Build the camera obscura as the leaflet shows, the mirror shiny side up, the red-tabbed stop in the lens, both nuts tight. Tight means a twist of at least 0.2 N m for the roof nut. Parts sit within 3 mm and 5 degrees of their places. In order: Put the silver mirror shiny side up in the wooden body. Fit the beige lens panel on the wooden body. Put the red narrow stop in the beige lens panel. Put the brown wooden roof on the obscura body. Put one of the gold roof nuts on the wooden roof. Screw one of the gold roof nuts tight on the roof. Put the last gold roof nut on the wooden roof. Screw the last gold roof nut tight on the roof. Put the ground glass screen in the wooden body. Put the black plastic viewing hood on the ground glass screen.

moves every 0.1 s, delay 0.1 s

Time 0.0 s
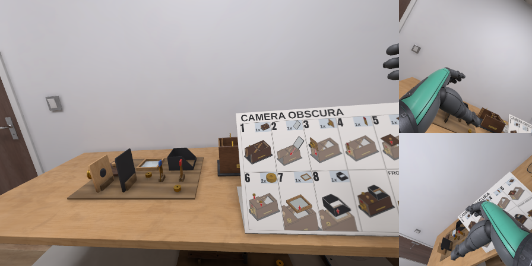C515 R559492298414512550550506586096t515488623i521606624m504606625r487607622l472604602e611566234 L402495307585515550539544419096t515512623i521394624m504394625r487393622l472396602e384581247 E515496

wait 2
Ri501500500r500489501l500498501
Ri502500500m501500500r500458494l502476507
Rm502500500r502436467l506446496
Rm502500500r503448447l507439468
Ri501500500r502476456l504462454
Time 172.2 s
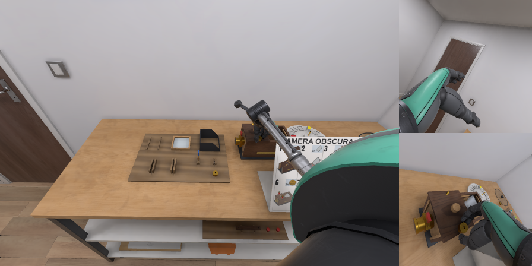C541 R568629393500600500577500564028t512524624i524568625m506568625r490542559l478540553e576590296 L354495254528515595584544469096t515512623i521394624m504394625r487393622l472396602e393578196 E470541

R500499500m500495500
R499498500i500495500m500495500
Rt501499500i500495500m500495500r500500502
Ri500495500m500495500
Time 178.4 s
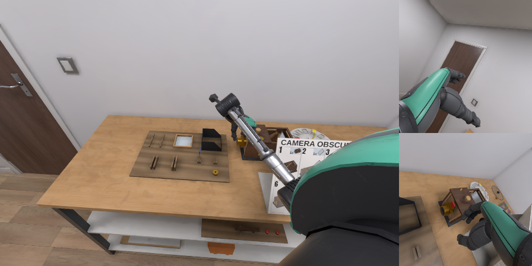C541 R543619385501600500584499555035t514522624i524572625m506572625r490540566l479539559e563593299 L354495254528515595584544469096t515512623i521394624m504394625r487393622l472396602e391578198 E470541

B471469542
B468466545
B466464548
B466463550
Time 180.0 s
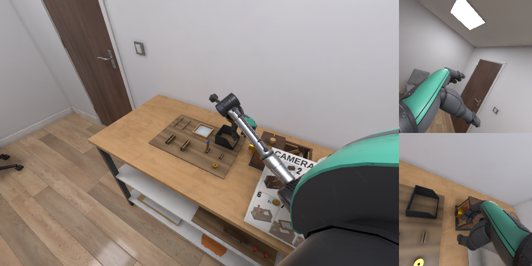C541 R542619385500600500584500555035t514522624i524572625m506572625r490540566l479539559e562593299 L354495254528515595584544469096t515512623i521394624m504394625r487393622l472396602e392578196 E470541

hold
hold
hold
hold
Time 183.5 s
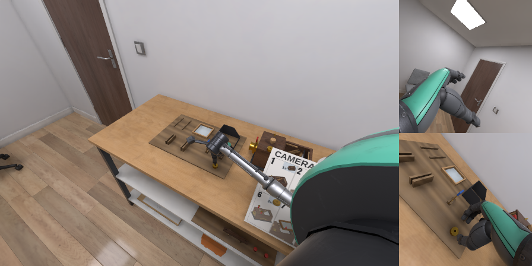C541 R518647377500600500526500597035t514522624i524572625m506572625r490540566l479539559e569598288 L354495254528515595584544469096t515512623i521394624m504394625r487393622l472396602e393578196 E470541

R499520499
R500519499
R500516499
R500509499
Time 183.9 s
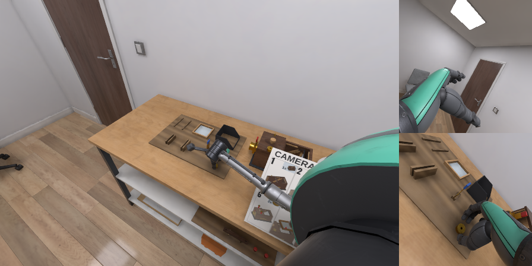C541 R518656377500600500526500597035t514522624i524572625m506572625r490540566l479539559e567599287 L354495254528515595584544469096t515512623i521394624m504394625r487393622l472396602e393578196 E470541

hold
hold
Rt501503500i500498500m500497500
Rt501505500i500496500m500495500
Rm500495500
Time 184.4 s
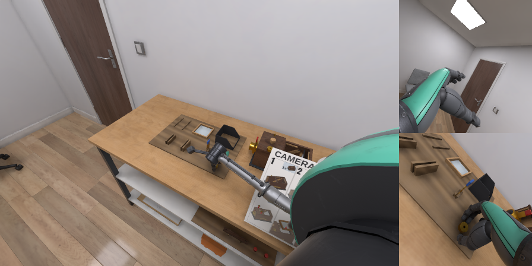C541 R518658377500600500526500597034t515522624i524572625m506571625r490540566l479539559e566599287 L354495254528515595584544469096t515512623i521394624m504394625r487393622l472396602e393578196 E470541

Rt500504500i500496500m500495500
Rt500504500i500496500m500495500
Rm500495500
Rt500504500i500496500m500494499
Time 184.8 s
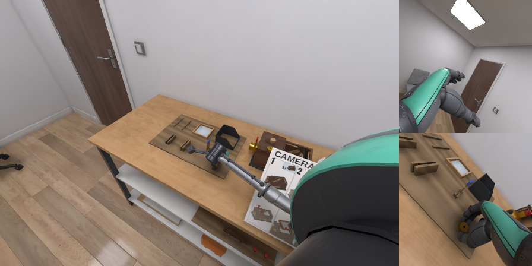C541 R518658377500600500526500597023t515528624i524567625m506565626r490540566l479539559e566599287 L354495254528515595584544469096t515512623i521394624m504394625r487393622l472396602e393578196 E470541

Rt500499500i500496500m500500499
hold
Rt500503499i499500500m500498499
Rt501509498i499499499m500495499r500500499l500500499
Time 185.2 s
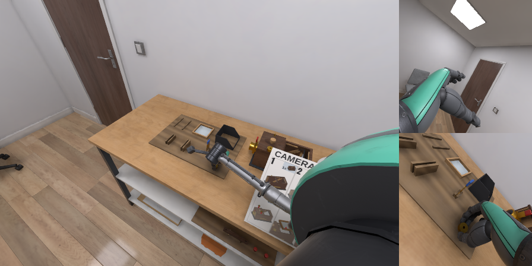C541 R518658377500600500526500597021t515527625i524563625m506563625r490540566l479539559e566599287 L354495254528515595584544469096t515512623i521394624m504394625r487393622l472396602e393578196 E470541

Rr500500497l500500497
Rt500509498i500498499
Ri500497499r500500497
Rm500495498r500500497l501501498
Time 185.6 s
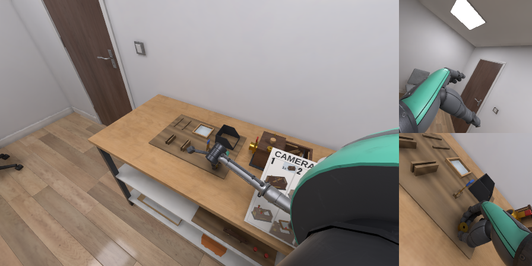C541 R518658377500600500526500597019t516529624i524564625m506562625r490540564l479540557e566599287 L354495254528515595584544469096t515512623i521394624m504394625r487393622l472396602e393578196 E470541

Rl501501498
Rr500500497l500501498
R500499501
R500492501r500501497l500500498
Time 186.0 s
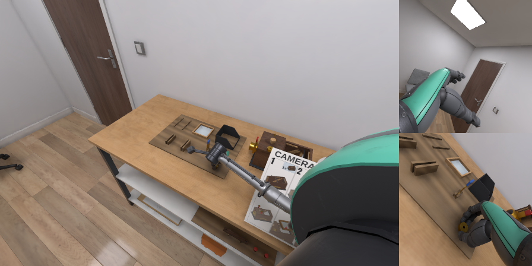C541 R518658377500600500526500597018t515529624i524564625m506562625r490540561l479541555e566599287 L354495254528515595584544469096t515512623i521394624m504394625r487393622l472396602e393578196 E470541

R501483500
R503474501500499500500l500501498
R506466502500497501500
R514460505500493500500r500501499
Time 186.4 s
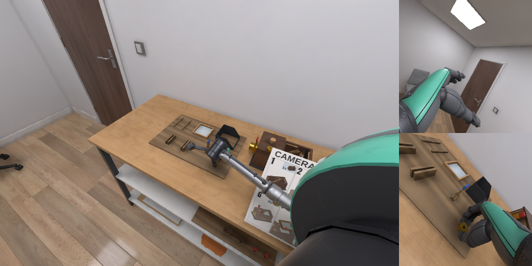C541 R518651377500600500525500597018t515529624i524564625m506562625r490541558l479541553e568598287 L354495254528515595584544469096t515512623i521394624m504394625r487393622l472396602e393578196 E470541

R523459509499488500500l500500499
R531462511499485500500t500510498m500494498e537478507
R536466512499483501500t500511497i499496499r499501499
R537471513500482501500
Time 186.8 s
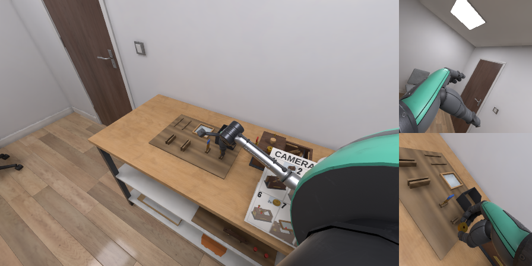C541 R529633380500600500506500600018t515530624i524564625m506562625r490542557l478541551e585589289 L354495254528515595584544469096t515512623i521394624m504394625r487393622l472396602e393578196 E470541

R537475513500482500500m500493497r500501499
R536479513500482500500r500501499
R536481513500482501500
R537484513499482501500
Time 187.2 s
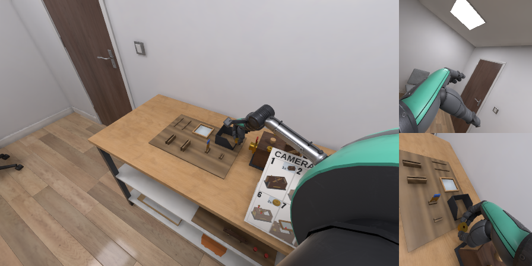C541 R543624385500600500482500598018t515530624i524564625m506562625r490543556l478541551e594580290 L354495254528515595584544469096t515512623i521394624m504394625r487393622l472396602e393578196 E470541

R537486512499482500500
R537488512500482500500
R537490512500482501500
R536492512500482501500
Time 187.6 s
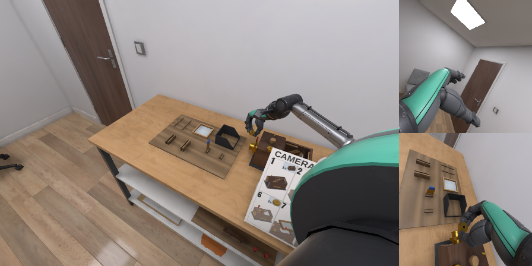C541 R560618391500600500456500590018t515530624i524564625m507562625r490543556l478541551e601571291 L354495254528515595584544469096t515512623i521394624m504394625r487393622l472396602e393578196 E470541

R536493512500482500500
R536496512500482500500
R536500512500482500500
R534504511500483500500
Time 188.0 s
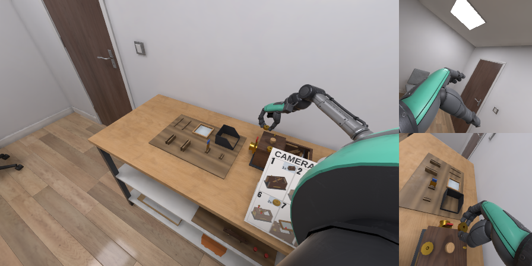C541 R576615396500600500434500575018t515530624i524564625m507562625r490543556l478541551e600567297 L354495254528515595584544469096t515512623i521394624m504394625r487393622l472396602e393578196 E470541

R529508509500485500500
R519512506500490500500
R510513503500495499500
R504508501500498499500
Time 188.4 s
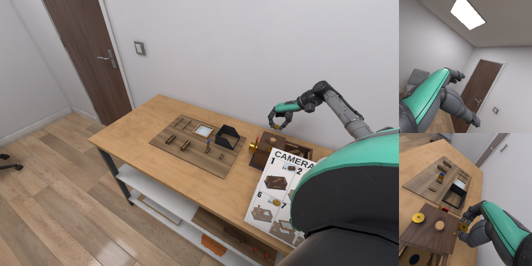C541 R588618400499600500419499559018t515530624i524564625m507562625r490543556l478541551e592564308 L354495254528515595584544469096t515512623i521394624m504394625r487393622l472396602e393578196 E470541

R502502500
hold
hold
R500503500
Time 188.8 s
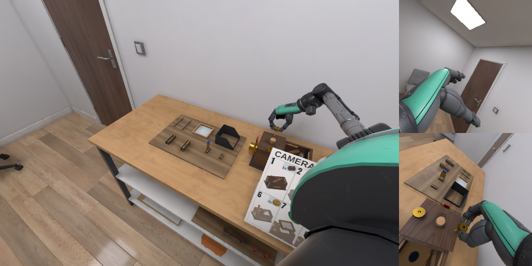C541 R589621401500600500418500558018t515530624i524564625m507562625r490543556l478541551e591563310 L354495254528515595584544469096t515512623i521394624m504394625r487393622l472396602e393578196 E470541

R500507499
R500508498
R501507498
hold
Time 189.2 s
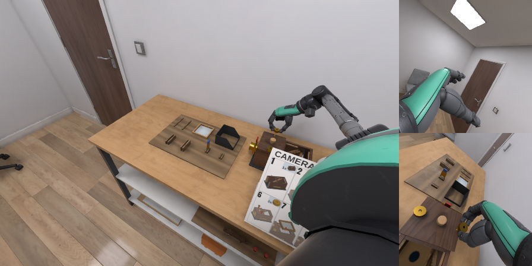C541 R589623400500600500418500558018t515530624i524564625m507562625r490543556l478541551e590564309 L354495254528515595584544469096t515512623i521394624m504394625r487393622l472396602e393578196 E470541

hold
R500500500
hold
R500500500500499500500
R499501500
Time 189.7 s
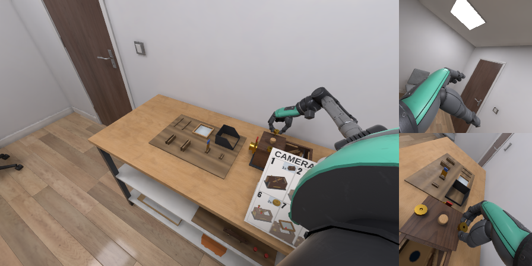C541 R589624400500600500418500558018t515530624i524564625m507562625r490543556l478541551e590565310 L354495254528515595584544469096t515512623i521394624m504394625r487393622l472396602e393578196 E470541

R499503500
R500505500
R500505500
R500505500
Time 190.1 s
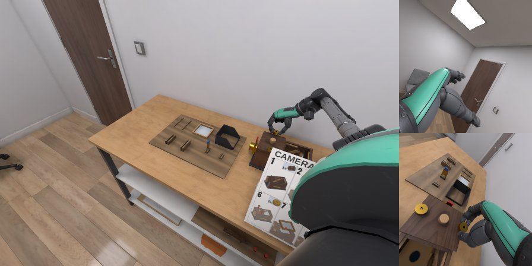C541 R589626400500600500418500557018t515530624i524564625m507562625r490543556l478541551e589565310 L354495254528515595584544469096t515512623i521394624m504394625r487393622l472396602e393578196 E470541

R500504500t501510497m499492496
R500504500
R500504500
R500499500
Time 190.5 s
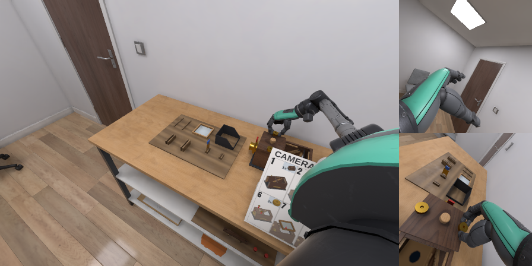C541 R589628400500600500418500557017t516530624i524564625m506561624r490543556l478541551e588565311 L354495254528515595584544469096t515512623i521394624m504394625r487393622l472396602e393578196 E470541

Ri500497500m500494498
hold
hold
hold
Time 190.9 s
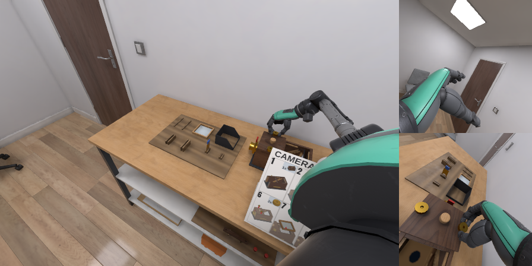C541 R589628400500600500418500557018t516530624i524564625m506561624r490543556l478541551e588565311 L354495254528515595584544469096t515512623i521394624m504394625r487393622l472396602e393578196 E470541

hold
R501500500500513499500
R500500500500526499500t500513497i499496499m500492497e522518467
R501500499501531500500i499495498
R500500499501536500500t500514496e513518469
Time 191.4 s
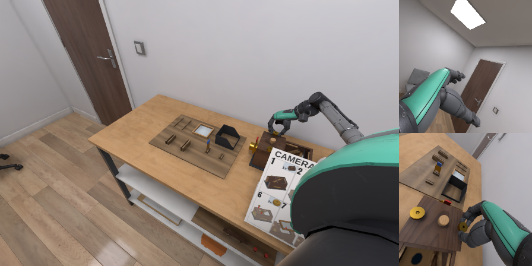C541 R589628400501600499430501572017t515530624i524563625m506561624r490543556l478541551e593569304 L354495254528515595584544469096t515512623i521394624m504394625r487393622l472396602e393578196 E470541

R499501500500544500500t501513496e498529472
R500501500500549500500e487534478
R500501499500551499500
R500501499500552499500
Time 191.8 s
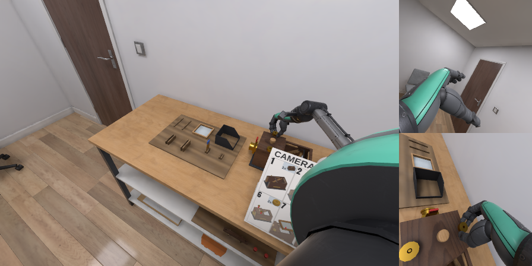C541 R589628400499600500485500599017t515530624i524563625m506561625r490543556l478541551e594579292 L354495254528515595584544469096t515512623i521394624m504394625r487393622l472396602e393578196 E470541

R500501500500553499500
R500501500499553499500
R499501500499553499500
R499502500499553498500
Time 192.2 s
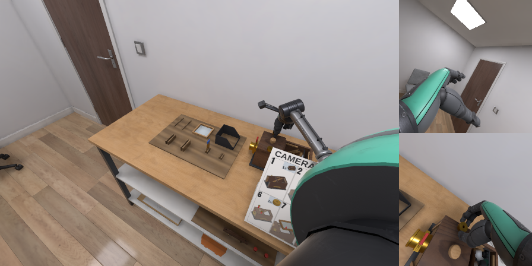C541 R589627400499600501559500580017t515530624i524564625m506561625r490543556l478541551e584586294 L354495254528515595584544469096t515512623i521394624m504394625r487393622l472396602e393578196 E470541

R499502500499554498500
R499501499499551499500
R498501499498545499500
R499501500498540499500
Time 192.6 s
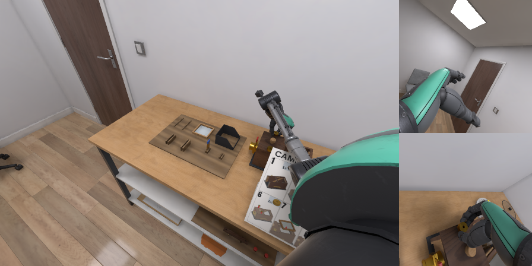C541 R590627400499600502599500515017t515530624i524563625m506560624r490543556l478541551e568583309 L354495254528515595584544469096t515512623i521394624m504394625r487393622l472396602e393578196 E470541

R498501499499527499500
R498501499499512500500
R499501499
hold
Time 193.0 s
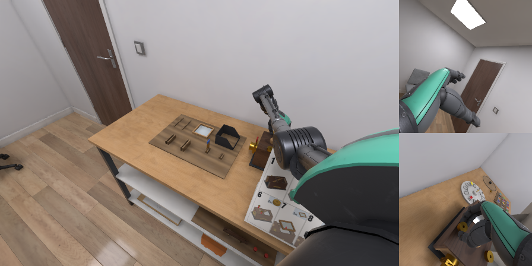C541 R589627400500600500597500474017t515530624i524563625m506561624r490543556l478541551e559571321 L354495254528515595584544469096t515512623i521394624m504394625r487393622l472396602e393578196 E470541

R500500500500500500500
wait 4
R500500500
hold
hold
hold
R500501500500494500500t501508498i499497499m500496498
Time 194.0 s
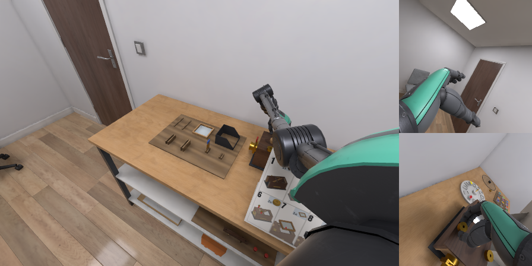C541 R589627400500600500596500473017t515530624i524563625m506561624r490543556l478541551e559571321 L354495254528515595584544469096t515512623i521394624m504394625r487393622l472396602e393578196 E470541

R500501499500485500500t500501500i500499500m500499500
R500501499500471501500t500499500i500501500m500501500
R501502500500459501500t499498500i500501500m500502500
R502501501500452500500t499498500i500502500m500502500
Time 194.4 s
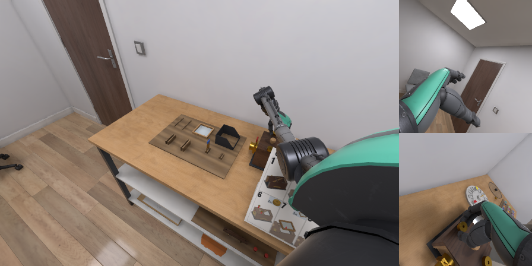C541 R589627400500600500600500496019t516529624i524565625m506561625r490543556l478541551e563579314 L354495254528515595584544469096t515512623i521394624m504394625r487393622l472396602e393578196 E470541

R501500501500449500500t499498500i500502500m500503500
R501499501500449501500t499498500m500503500
R501499500500449501500i500500499m500502500e538499470
R501499500501449501500t500499500i500501500m500504500r500498504l501499504
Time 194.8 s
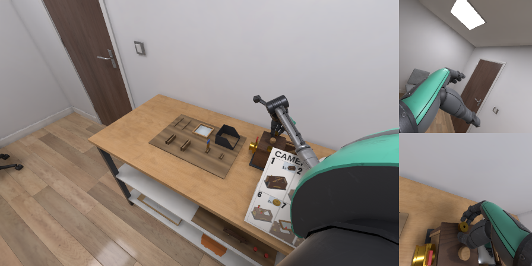C541 R589628400500600499576500565024t515526624i524567625m506564625r490543556l478541551e578587298 L354495254528515595584544469096t515512623i521394624m504394625r487393622l472396602e393578196 E470541

R501499501501448502500r500499504l500499503
R501499501500448502500r500498507l501498506
R501498501500449502500t500499500l500500503
R500499501500450502500r500500504l500500503
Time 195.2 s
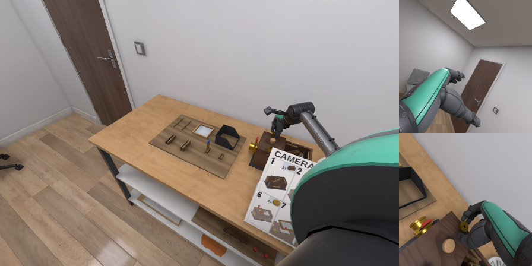C541 R589628400501600499499501600027t515526624i524568625m506568625r490541562l478540556e593580292 L354495254528515595584544469096t515512623i521394624m504394625r487393622l472396602e393578196 E470541

R500499501501452502500r500500502l500500502
R500498501501457502500i499501500r500500502
R499498501500463502500
R499499500500467501500r500500502l501500501
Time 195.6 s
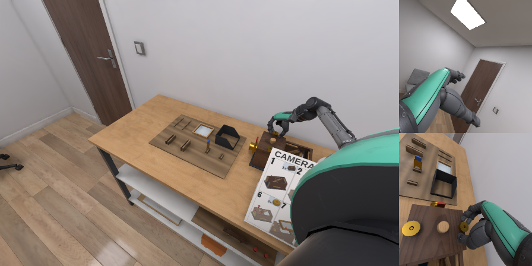C541 R589628400501600500442501581028t515525624i524568625m506568625r490541565l478540558e592574300 L354495254528515595584544469096t515512623i521394624m504394625r487393622l472396602e393578196 E470541

R500499500501477501500
R500499500500490500500
Rl500499501
R501500499500500500500
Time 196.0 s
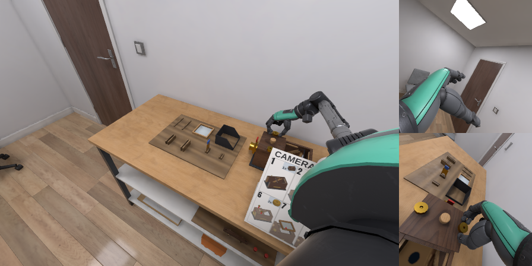C541 R589628400500600500418500557029t515525624i523569625m506568625r490541566l479540559e586567311 L354495254528515595584544469096t515512623i521394624m504394625r487393622l472396602e393578196 E470541

hold
hold
R500499500500501500500t500504500i500496500m500496500
R499499500500502500500
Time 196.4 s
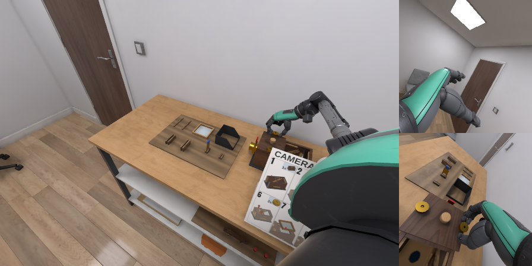C541 R589628400500600500418500557029t515525624i523569625m506568625r490541566l479539560e586567311 L354495254528515595584544469096t515512623i521394624m504394625r487393622l472396602e393578196 E470541

R500499500500502500500t500504500
R500499500500502500500t500504500i500496500m500496500
R500499500500503500500t500499500
R500499500500503500500t500498500i500496500m500499500
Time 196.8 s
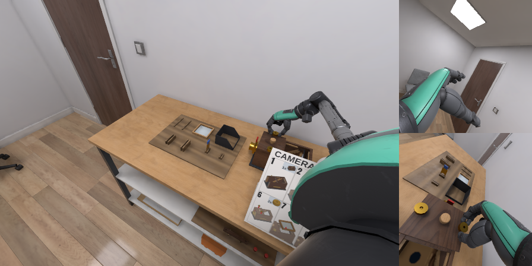C541 R589628400500600500420500560021t515528624i523565625m506564625r490541566l479539560e587568310 L354495254528515595584544469096t515512623i521394624m504394625r487393622l472396602e393578196 E470541

R500500500500506500500t500504499i500499500r500500499l500500499
R501500500500511500500t501510498i500497499m500497499r500500497l500501498
R501500500500523499500t501513497i499496498m500496498l501500497
R501500500500537499500t501506499i499497499m500498499r500500497l501501497
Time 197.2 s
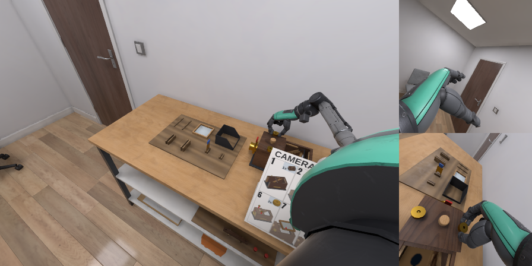C541 R589628400500600500426500567020t515529624i524563625m506563625r490541565l478539559e589571306 L354495254528515595584544469096t515512623i521394624m504394625r487393622l472396602e393578196 E470541

R500500500500545500500t501506499m500498499r500500497
R500500500501547500500t501507498i499495498r500500497l501501498e504519474
R501500500501548499500t501509498i499494498m500496499r500500497l500500498
R501500500500550499500t502511497i499493498r500500497l500500498e486519494
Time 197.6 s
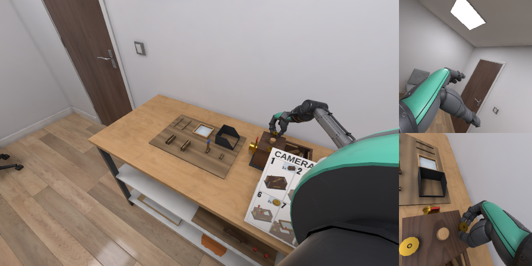C541 R589628400500600500479500598018t515530624i524564625m506563624r490541562l479540556e594578293 L354495254528515595584544469096t515512623i521394624m504394625r487393622l472396602e393578196 E470541

R500500500500550499500t502512497m500495498l500500498
R501501500500551499500r500501497l500501498
R501501500500551499500l500501498
R500501500500550499500l500501498
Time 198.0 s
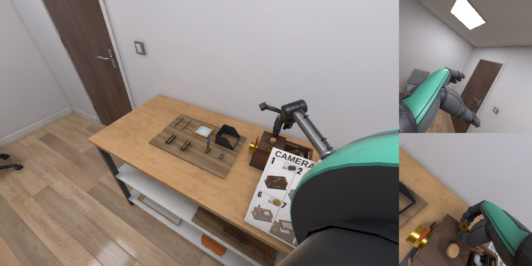C541 R589628400500600500551500586017t515530624i524563625m506562624r490541559l479540553e586585293 L354495254528515595584544469096t515512623i521394624m504394625r487393622l472396602e393578196 E470541

R500501500499550499500
R500501499499551499500r499501499l500501499
R500501499499548499500
R499501499499543499500
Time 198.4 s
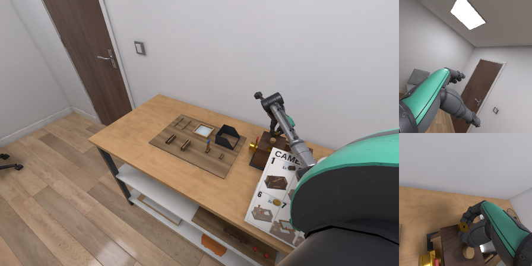C541 R589627400500600501596500528017t515530624i524563625m506562624r490541557l478541551e571585306 L354495254528515595584544469096t515512623i521394624m504394625r487393622l472396602e393578196 E470541

R499501499499538499500
R499501499499524500500
hold
hold
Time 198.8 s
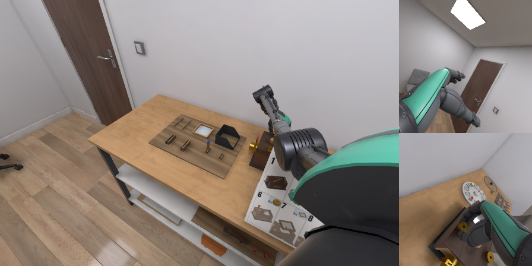C541 R589627400500600501597500475017t515530624i524564625m506562624r490542556l478542551e559572320 L354495254528515595584544469096t515512623i521394624m504394625r487393622l472396602e393578196 E470541

hold
R500500500500500500500
hold
hold
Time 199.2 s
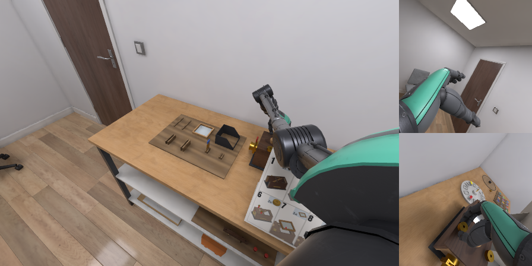C541 R589627400500600501596500473017t515530624i524564625m506562624r490542556l478542551e559571321 L354495254528515595584544469096t515512623i521394624m504394625r487393622l472396602e393578196 E470541

hold
R500500499499494500500t501508498i499495499m500498499
R500500499499485500500t500502500i500499500m500499500
R501501499500472501500t500499500i500501500m500501500
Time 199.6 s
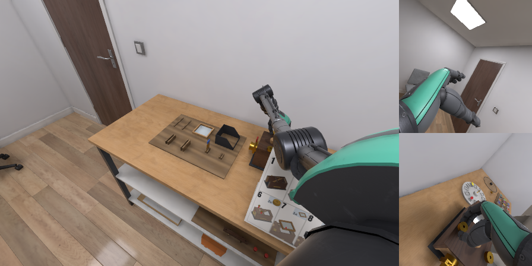C541 R589627400500600500598500480018t516530624i524564625m506562624r490542556l478542551e559572320 L354495254528515595584544469096t515512623i521394624m504394625r487393622l472396602e393578196 E470541

R502501500500459501500t499498500i500501500m500501500
R502500500500451501500t499498500i500502500m500502500
R501500501500449501500t499498500i500503500m500503500
R501499501501449501500t499498500m500503500
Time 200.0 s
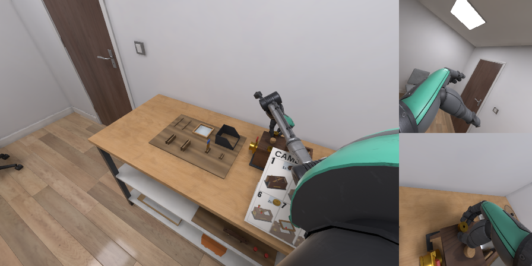C541 R589628400500600499591500541022t515527624i524566625m506564624r490542556l478542551e570585306 L354495254528515595584544469096t515512623i521394624m504394625r487393622l472396602e393578196 E470541

R500499501501448501500e539500469
R500498501501448501500t500499500m500502501r500500502l501498502
R500498501500449501500t500499500m500502501r500498506l500499502
R500498501500449502500r500500505l501498506
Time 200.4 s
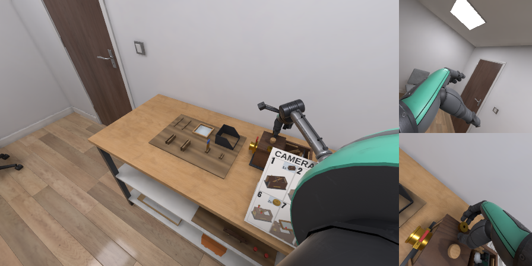C541 R589628400501600499537501593027t515526624i524568625m506567625r490542557l478541552e586586293 L354495254528515595584544469096t515512623i521394624m504394625r487393622l472396602e393578196 E470541

R500498501501448502500i500501500r500499503l500499503
R501498501501449502500m500501500r500500502l501498503
R501498501501451502500r500500502l501499503
R500498501501456502500r500500502l501500503
